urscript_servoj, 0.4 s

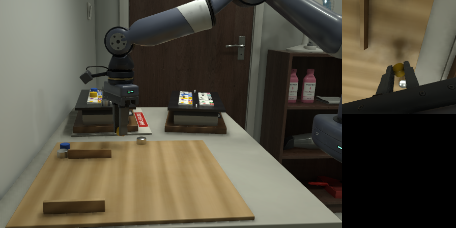R joints 6 69 40 1 70 -33, 697 -63 55, 1 1 -100, 46 -89 -1, 22. Torso joints 504. Base. Camera 664 823 308, -11 -97 -23, -99 10 2
servoj([0.1039, 1.2053, 0.6969, 0.0147, 1.2298, -0.5826])
rq_move(203)
set_torso([0.504])
set_base([0.000, 0.000, 0.0000])

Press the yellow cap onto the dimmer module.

servoj([0.1458, 1.0951, 0.9347, 0.2426, 0.9727, -1.0249])
rq_move(226)
set_base([0.000, 0.000, 0.0002])
